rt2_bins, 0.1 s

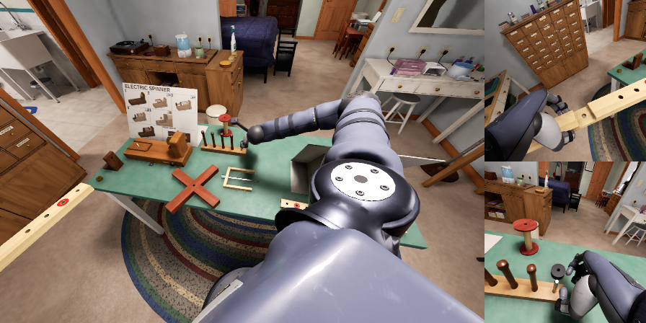R 531 -480 85, 39 15 -91, 37 -93 1, 14, tips 17 26 106, 17 68 108, 6 43 74, -10 41 66, -21 39 59. L 479 341 267, 12 -22 -97, -87 -50 1, 29, tips 13 -23 124, 22 -67 125, 5 -68 125, -10 -43 56, -22 -42 51. Base. Head -44 50. Camera 106 -53 655, 46 -45 -77, -69 -72 0

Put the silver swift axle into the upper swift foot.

0 131 130 121 128 128 128 217 128 128 128 128 128 128 128 128 128 128 128 128 128 128 128 128 128 128 128 128 128 217 128 128 128 128 128 128 128 128 128 128 128 128 128 128 128 128 128 128 128 128
